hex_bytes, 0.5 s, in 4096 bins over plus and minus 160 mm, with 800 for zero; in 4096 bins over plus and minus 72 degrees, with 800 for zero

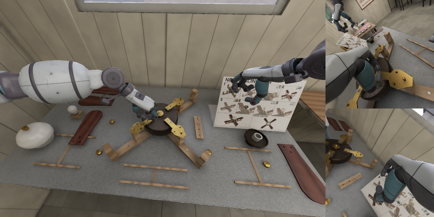R 343 345 377, 0 100 1, -37 -1 93, 22, tips 24 28 133, 25 87 135, 9 54 92. L -78 484 362, 7 100 -1, -98 7 18, 0, tips 24 -43 133, 27 -71 136, 9 -54 88. Base. Camera 619, 0 75 67, 100 0 0

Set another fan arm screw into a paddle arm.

800800800800800800D098008008008008008008008008008017F8883800800800FFF800800800800800800800800800800800800
